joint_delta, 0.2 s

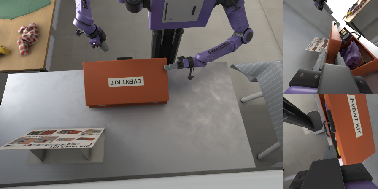R joints 68 132 114 134 -27 -99 -51, 256 -420 258, 4 30 -95, 99 -11 0, 1. L joints 17 39 122 122 -76 -24 -118, 346 -90 166, 13 -99 -8, -49 0 -87, 34. Torso joints 836. Base. Camera 916 -259 1111, -40 2 -92, 7 100 -1

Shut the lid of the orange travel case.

R500500500500500500500505 L436485524487538489352499 B500500500
